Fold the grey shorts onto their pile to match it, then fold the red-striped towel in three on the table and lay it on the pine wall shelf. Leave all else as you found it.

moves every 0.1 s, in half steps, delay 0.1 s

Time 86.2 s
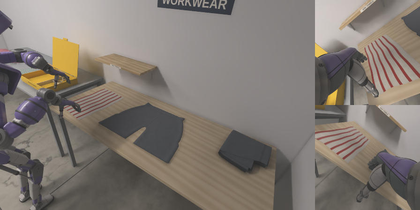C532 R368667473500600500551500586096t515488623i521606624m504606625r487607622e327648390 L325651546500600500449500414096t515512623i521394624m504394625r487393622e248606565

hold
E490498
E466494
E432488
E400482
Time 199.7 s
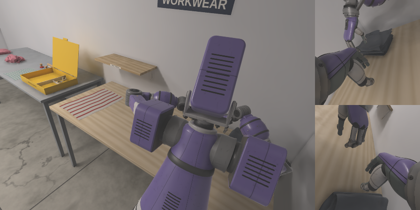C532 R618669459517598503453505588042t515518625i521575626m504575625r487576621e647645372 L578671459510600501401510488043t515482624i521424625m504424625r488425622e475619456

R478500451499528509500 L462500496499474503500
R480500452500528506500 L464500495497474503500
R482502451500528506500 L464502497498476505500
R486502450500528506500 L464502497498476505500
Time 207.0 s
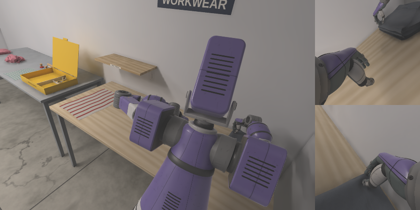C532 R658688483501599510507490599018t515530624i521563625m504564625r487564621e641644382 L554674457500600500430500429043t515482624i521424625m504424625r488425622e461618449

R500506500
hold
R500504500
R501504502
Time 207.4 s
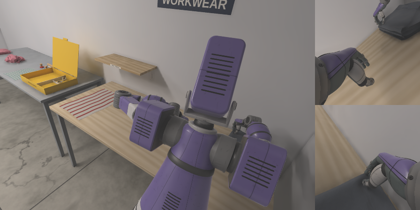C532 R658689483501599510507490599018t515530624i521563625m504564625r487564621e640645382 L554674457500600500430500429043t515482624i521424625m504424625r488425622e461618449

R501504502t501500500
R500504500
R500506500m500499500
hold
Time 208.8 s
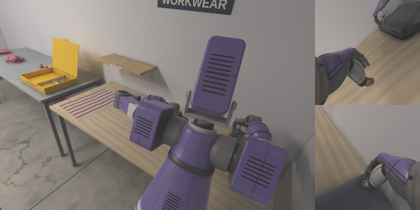C532 R658688483501599510507490599033t515523625i521571625m504572625r488571621e641644382 L554674457500600500430500429043t515482624i521424625m504424625r488425622e461618449

R489454489500502500500t500497500
R478458483498504501500t500502500
R463462472t500504500m500499500
R446466464498502501500
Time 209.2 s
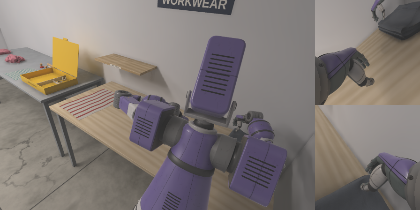C532 R655678480501600510509490599042t516517624i521574625m504575625r487575621e643644379 L554674457500600500430500429043t515482624i521424625m504424625r488425622e461618449

R433472456496504502500
R427476452496504502500
R428484450496504502500
R429490447
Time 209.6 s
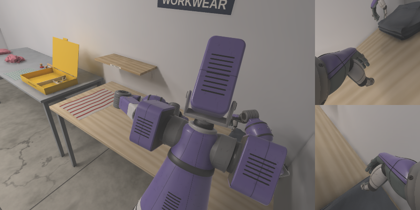C532 R641672470501600508512492599041t515519624i521574625m504575625r487575621e645648372 L554674457500600500430500429043t515482624i521424625m504424625r488425622e461618449

R433496447496502500500
R440498449496504500500
R445502449494504502500
R444504447494504502500e501512480
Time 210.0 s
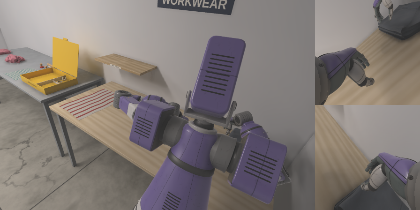C532 R627671459501600506515493599041t515519624i521574625m504575625r487575621e645652367 L554674457500600500430500429043t515482624i521424625m504424625r488425622e461618449

R446504446
R447504448496504500500
R446508446494504502500
R447510444494502502500
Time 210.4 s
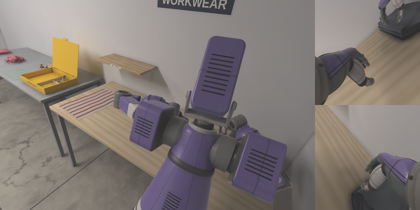C532 R616672448501600504517496598041t515519624i521574625m504575625r487575621e644655362 L554674457500600500430500429043t515482624i521424625m504424625r488425622e461618449

R452512446494502502500
R462510455496502500500
R470510463496502500500
R479508474498502501500
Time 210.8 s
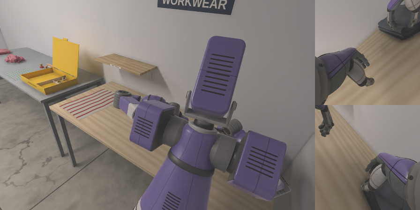C532 R607674437500600501519499598041t515519624i521574625m504575625r487575621e642659359 L554674457500600500430500429043t515482624i521424625m504424625r488425622e461618449

R485506484
hold
hold
hold
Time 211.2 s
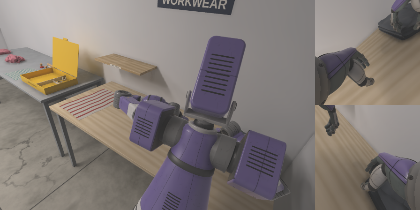C532 R604675434500600500520500598041t515519624i521574625m504575625r487575621e641661357 L554674457500600500430500429043t515482624i521424625m504424625r488425622e461618449

hold
B500501500
B500502500
B500504500
B499505500
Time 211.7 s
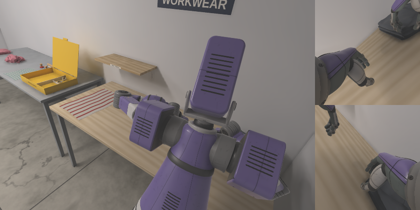C532 R604675435500600500520500598041t515519624i521574625m504575625r487575621e641661358 L553674457500600500430500429043t515482624i521424625m504424625r488425622e461618449

B499507500
B499508500
R500500500 B499510500
B499511500
